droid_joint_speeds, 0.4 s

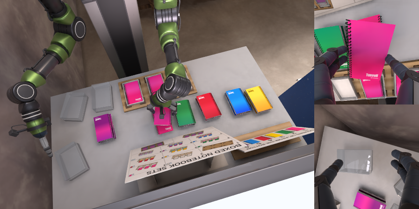R joints 32 -12 112 34 -55 111, 468 -421 160, 30 -29 -91, -91 -37 -19, 102, tips 0 -60 146, 12 59 147, -12 59 146. L joints -10 0 95 37 -97 85, 451 94 93, 6 4 -100, -31 -95 -6, 78, tips 0 47 145, 12 -48 147, -12 -48 147. Torso joints 760. Base. Camera 755 26 881, -40 6 -91, 27 96 -6

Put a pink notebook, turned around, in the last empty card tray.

[0.00, 0.00, 0.00, 0.00, 0.00, 0.00, 0.19, 0.000, 0.000, 0.000, 0.000, 0.000, 0.000, 0.000, 0.000, 0.000, 0.02, -0.27, 0.29, -0.59, -0.45, -1.56, 0.50, 0.000, 0.000, 0.000, 0.000, 0.000, 0.000, 0.000, 0.000, 0.000, 0.000, 0.000, 0.000, 0.000]
